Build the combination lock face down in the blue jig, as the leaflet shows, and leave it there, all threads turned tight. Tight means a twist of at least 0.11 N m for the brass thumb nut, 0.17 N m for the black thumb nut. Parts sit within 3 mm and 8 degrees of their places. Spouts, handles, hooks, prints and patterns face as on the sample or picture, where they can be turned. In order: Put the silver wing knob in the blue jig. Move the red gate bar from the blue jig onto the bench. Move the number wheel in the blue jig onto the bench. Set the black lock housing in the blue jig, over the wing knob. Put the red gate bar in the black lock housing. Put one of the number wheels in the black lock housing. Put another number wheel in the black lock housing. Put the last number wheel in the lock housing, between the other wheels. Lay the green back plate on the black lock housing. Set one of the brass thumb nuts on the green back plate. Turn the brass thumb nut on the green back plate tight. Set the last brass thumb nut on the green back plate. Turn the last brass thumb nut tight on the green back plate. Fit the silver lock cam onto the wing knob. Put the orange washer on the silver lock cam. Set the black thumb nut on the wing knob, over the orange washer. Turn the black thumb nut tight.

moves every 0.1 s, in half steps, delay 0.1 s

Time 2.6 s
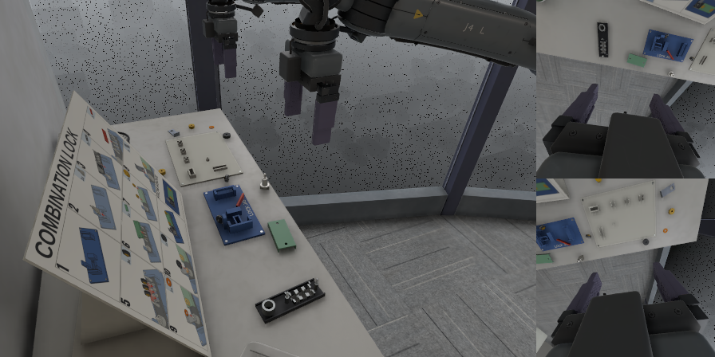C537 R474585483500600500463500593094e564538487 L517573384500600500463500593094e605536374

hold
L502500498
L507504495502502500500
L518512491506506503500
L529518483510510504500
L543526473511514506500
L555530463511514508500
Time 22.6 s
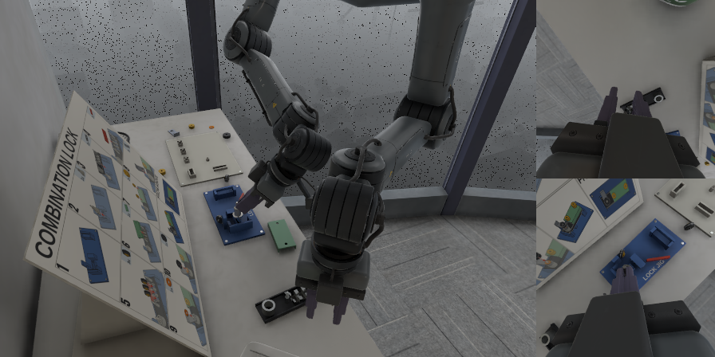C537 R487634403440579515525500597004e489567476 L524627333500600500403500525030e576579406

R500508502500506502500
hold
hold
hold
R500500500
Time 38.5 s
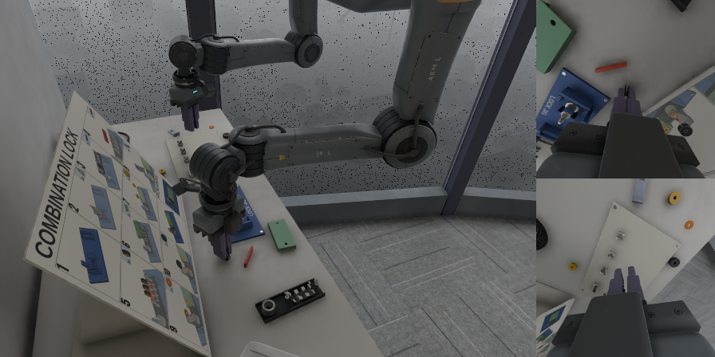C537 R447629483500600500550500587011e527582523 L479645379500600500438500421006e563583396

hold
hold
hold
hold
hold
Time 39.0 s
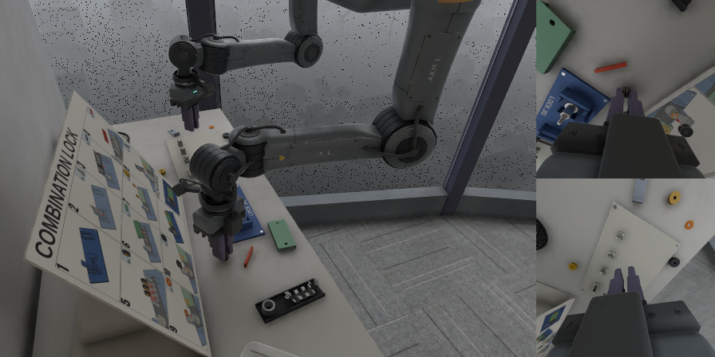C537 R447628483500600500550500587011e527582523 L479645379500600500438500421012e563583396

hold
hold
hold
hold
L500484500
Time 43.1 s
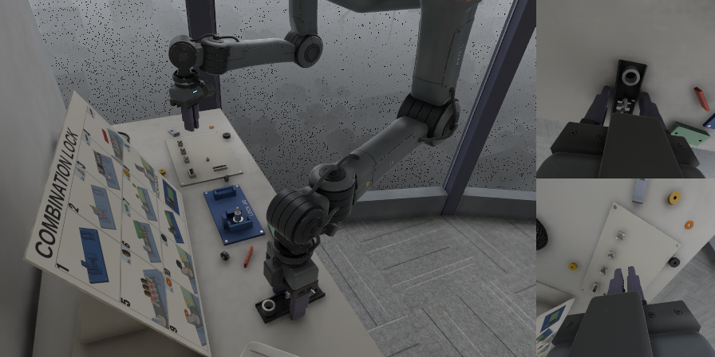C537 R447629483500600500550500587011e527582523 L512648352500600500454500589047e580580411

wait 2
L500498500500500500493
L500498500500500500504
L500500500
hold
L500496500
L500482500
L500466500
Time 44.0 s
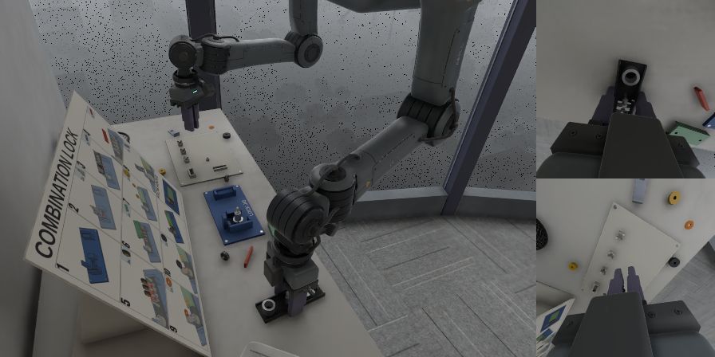C537 R447628483500600500550500587011e527582523 L512648352500600500454500589040e580580411

L500442500
L497424504500498500500
L490432523500484498500
L478452545500468498500e516498489
L464476569500452500500e525498476
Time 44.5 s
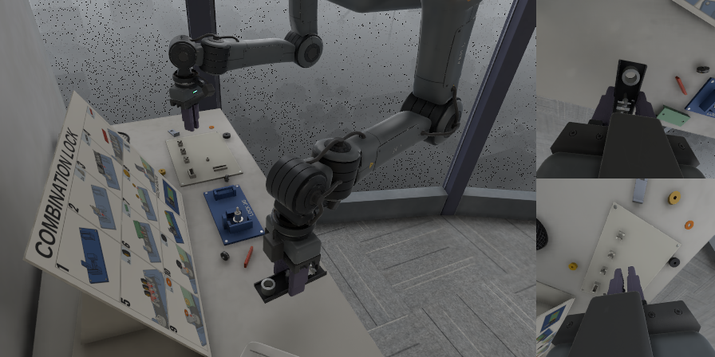C537 R447629483500600500550500587011e527582523 L511632354500600500449500586040e582580411

L452492587500440502500
L451500595502434500500
L451500597502432500500
L448500599502432500500
L450500599502434502500
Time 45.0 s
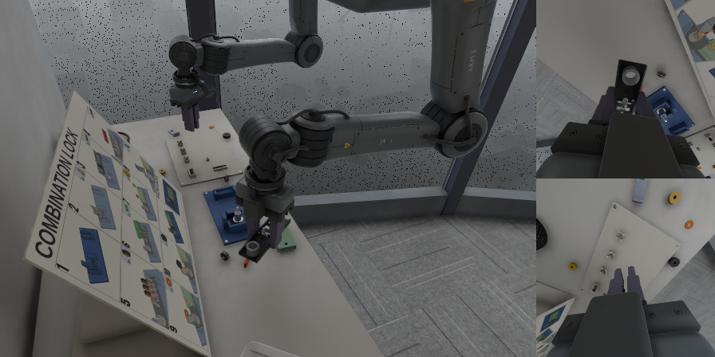C537 R447629483500600500550500587011e527582523 L499629377501600499411501546040e586580399

L450500599500432502500
L451500597500432500500
L449500593502434500500
L452502589502438500500
L467514563500456500500
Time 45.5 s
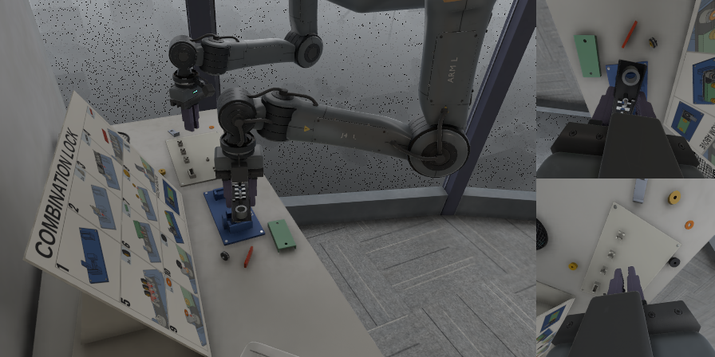C537 R447629483500600500550500587011e527582523 L486629404501600500401500485040e573582387

L482524533500476500500
L494518511502490502500
L499506504
L500500500500500500500
hold
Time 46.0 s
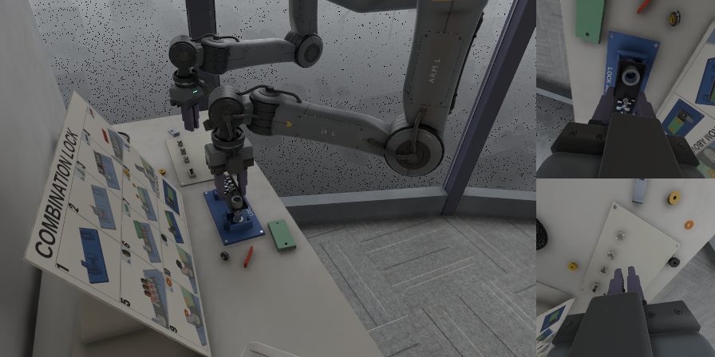C537 R447629483500600500550500587011e527582523 L481633413500600500407500463040e567583389

hold
L500514498502500502500
L500526498503500505500
L500528500504500503500
L500524500
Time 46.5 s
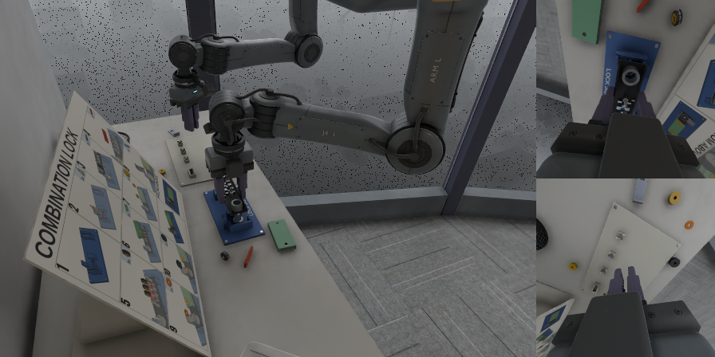C537 R447629483500600500550500587011e527582523 L481636413499600501407499463040e568583392

R498500500 L498520500
L500520498
L502518500
L500516502
hold
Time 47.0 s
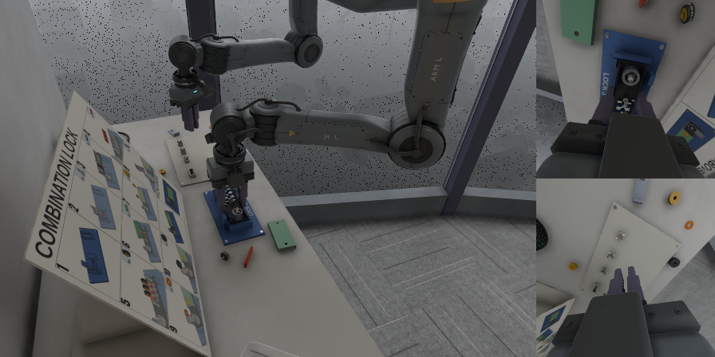C537 R447629483500600500550500587011e527582523 L481642413499600502407500463040e569583395

L498502500
hold
hold
L500500500500500502510
L500500500500500502508
hold
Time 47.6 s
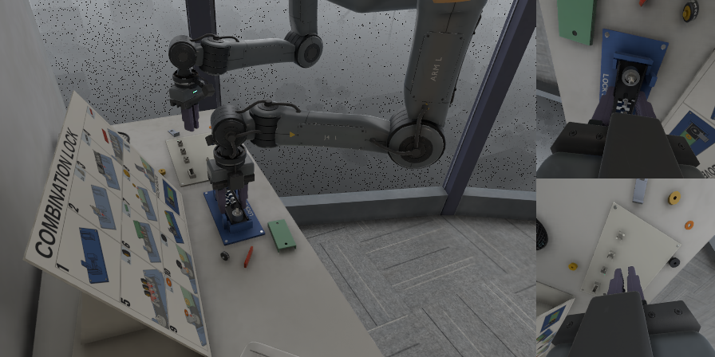C537 R447629483500600500550500587011e527582523 L481643413498600502407499463040e569583396

hold
hold
L498500500
hold
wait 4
L500486500
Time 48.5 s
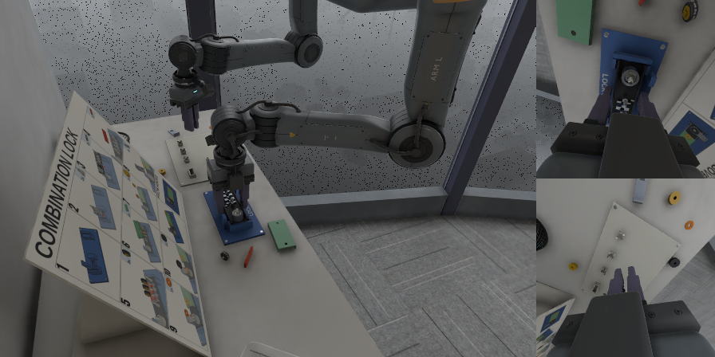C537 R447629483500600500550500587011e527582523 L481643413498600502407499463048e569583396

L500468500
L501448496500502500500
L504438487500506498471
L513454458500522498500
L523478429498538500500
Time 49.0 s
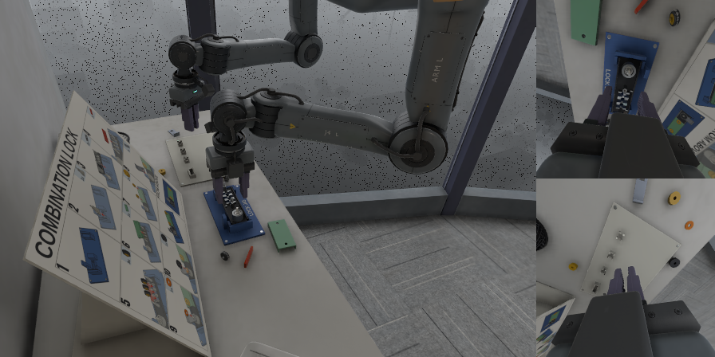C537 R447629483500600500550500587011e527582523 L481633412498600502406499465048e569583390

L532494412498546500500
L533500406498550500500
L531502404496550499500
L528504409496548499500
L520520432498536498500
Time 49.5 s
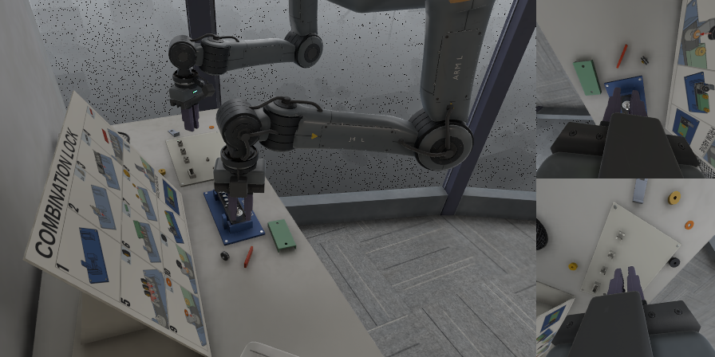C537 R447629483500600500550500587011e527582523 L489630388499600501400499507019e579582393

L513534460498522498500
L505538483498510500500
L501534494
L500520500
hold
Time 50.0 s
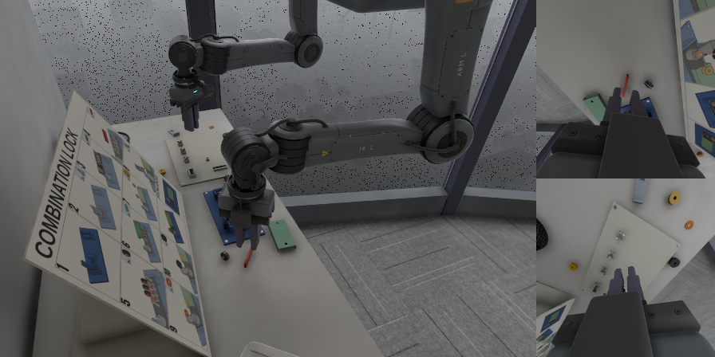C537 R447629483500600500550500587011e527582523 L492638378500600500403500526019e580581398

L500500500
hold
hold
hold
L500510500
L500522500
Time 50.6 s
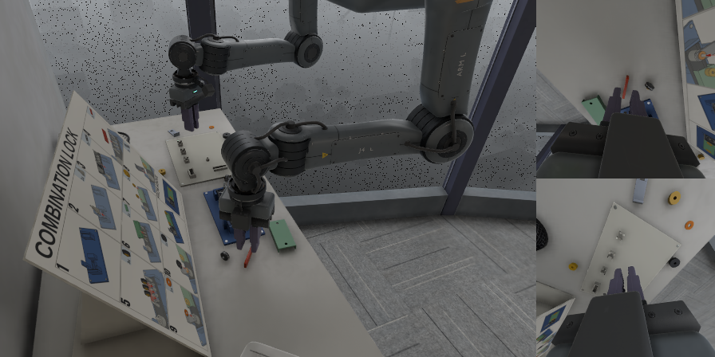C537 R447629483500600500550500587011e527582523 L492639378500600500403500525019e580581398

L500528502
L500526502
L500522500
L500516500
hold
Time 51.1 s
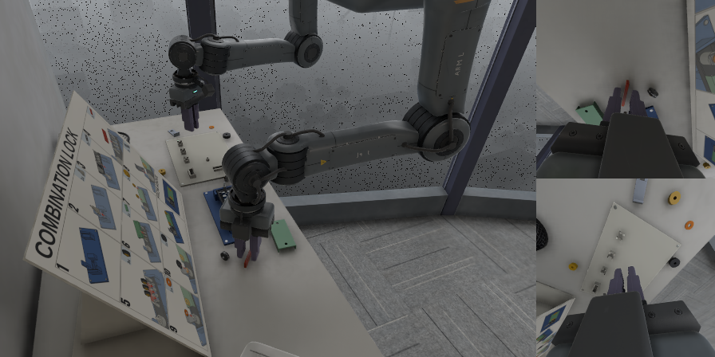C537 R447629483500600500550500587011e527582523 L492645378500600500403500525019e579581400

hold
L500500500500500500481
hold
hold
hold
hold
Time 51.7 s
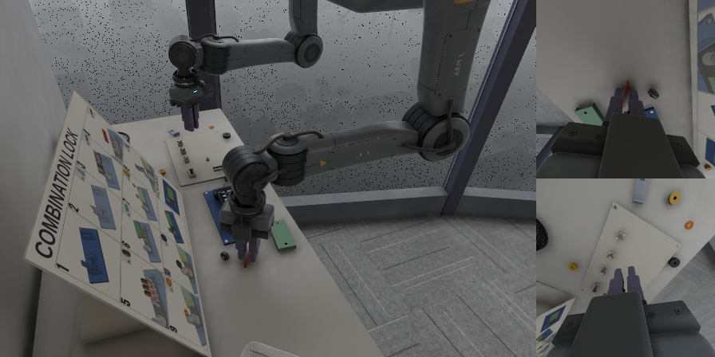C537 R447629483500600500550500587011e527582523 L492646378500600500403500525008e579581400

hold
hold
hold
L500484500
L500464500
L500442498
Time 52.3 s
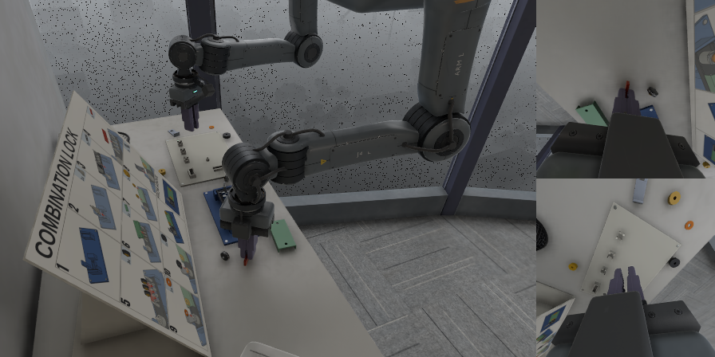C537 R447629483500600500550500587011e527582523 L492643378500600500403500525004e579581400

L499428504500498500500
L490434521500490500500
L481452541500482498500
L470476568500470498500
L463492587502460500500
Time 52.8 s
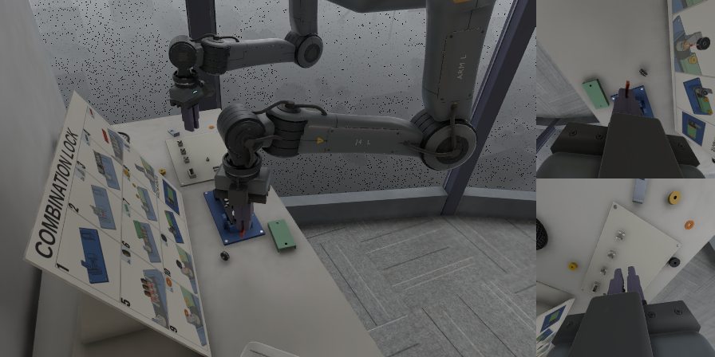C537 R447629483500600500550500587011e527582523 L489628385501600499401501515004e579581393

L459500596502456500500
L459500598502456500500
L459500596500456500500
L462504589500458500500
L472520566502470502500
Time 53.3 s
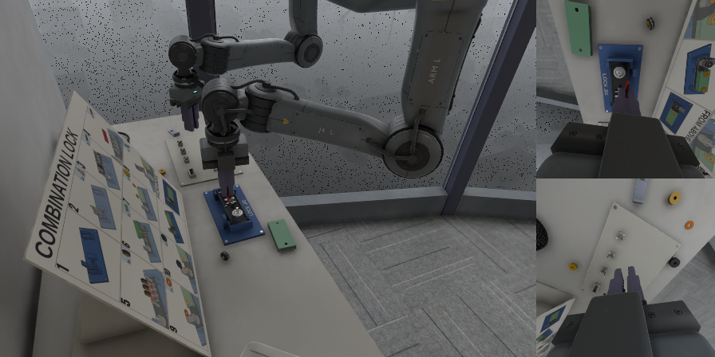C537 R447629483500600500550500587011e527582523 L478628411501600499403501474004e565582388

L483536540502482502500
L495542517
L499536504
L500520500
hold
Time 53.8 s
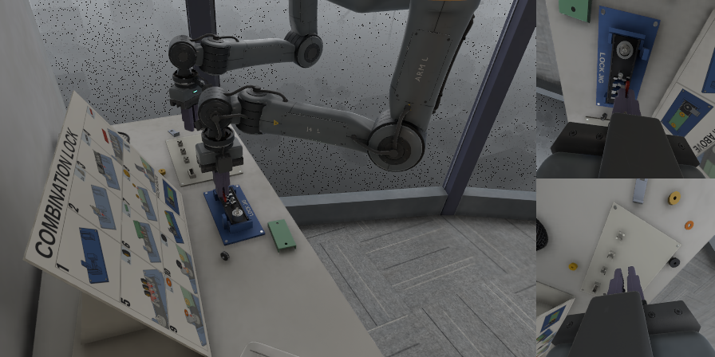C537 R447629483500600500550500587011e527582523 L475637418500600500407500463004e560583393

hold
L500500498
hold
L500500498
L500500498
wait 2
L500506500
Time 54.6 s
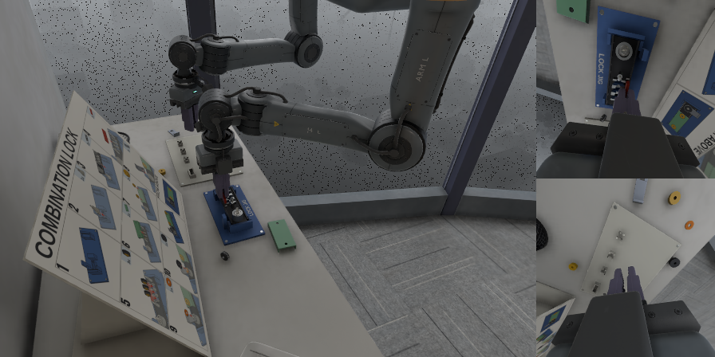C537 R447629483500600500550500587011e527582523 L475637418500600500407500463004e560583393

L500510502
L500510502
L500508502
L500506500
hold
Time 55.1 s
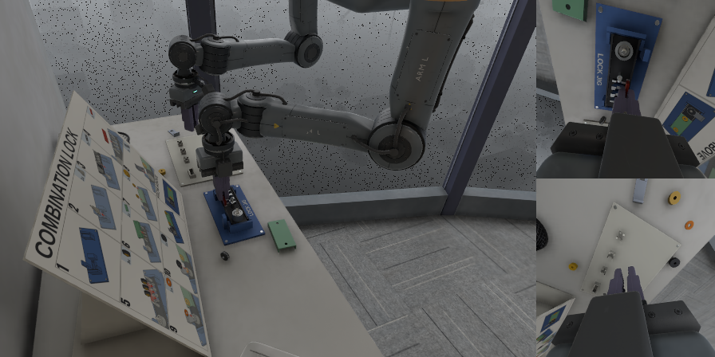C537 R447629483500600500550500587011e527582523 L475639418500600500407500463004e561583394

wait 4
L500498502
hold
L500500500
hold
hold
L500504500
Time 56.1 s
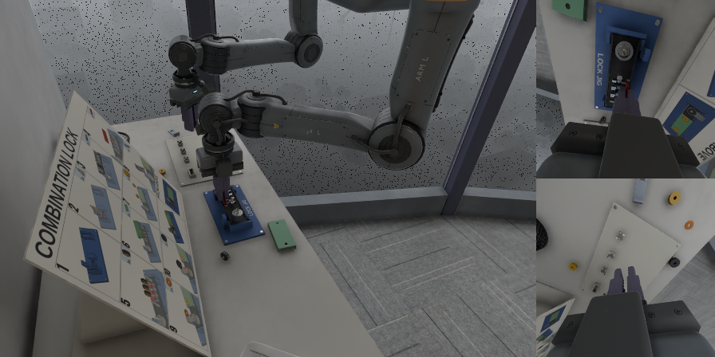C537 R447629483500600500550500587011e527582523 L475639418500600500407500463004e561583394

L500506500
hold
hold
L500500500500500500510
L500500500500500500509
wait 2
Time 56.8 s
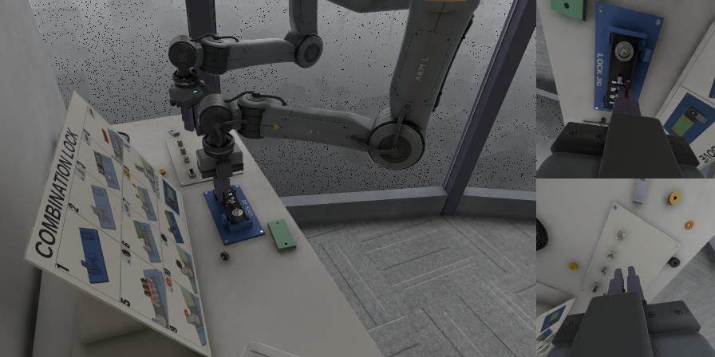C537 R447629483500600500550500587011e527582523 L475640418500600500407500463009e561583395

hold
hold
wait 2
R508502489500486500511 L500482500
R517502474500466500500 L502462498
R528504456500442500500 L508454479500502500500
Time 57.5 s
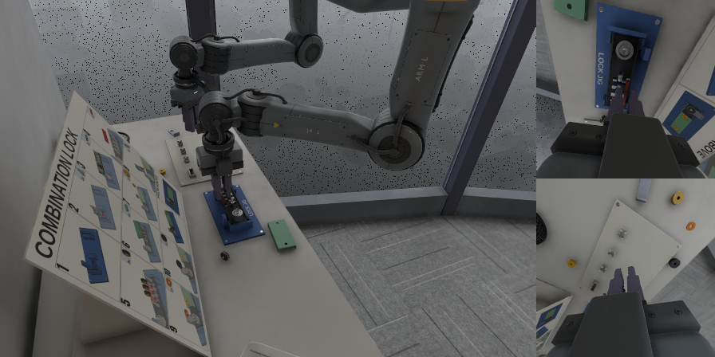C537 R448629481500600500543500590011e528582523 L475637419500600500407500463013e561583394

R539506442500422500500 L514456456500506500500
R544508435500412500500 L527472428500508500500e539498484
R544508433500410500500 L536490407500510498500
R544508433500410500500 L538500397500512498500
R542506432500408500500 L537500395500512500500
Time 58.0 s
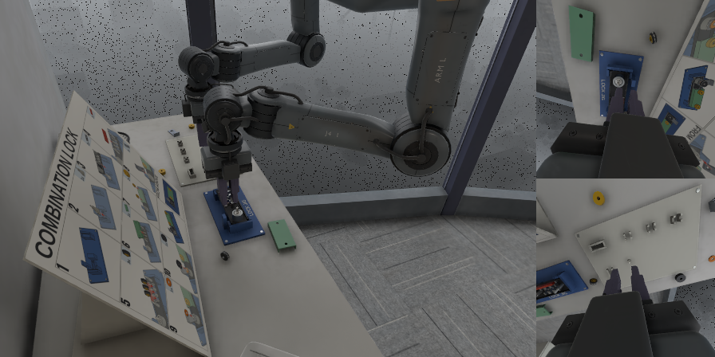C537 R459631465500600500467499595022e529581522 L482629401500600501405500470013e568582389

R542506432500408500500 L536498397500512502500
R546506433500410498500 L538498397498514500500
R546508435500410498500 L538500397498512500500
R539510438498416500500 L536498397498512500500
R528520456498440500500 L536498397498512500500
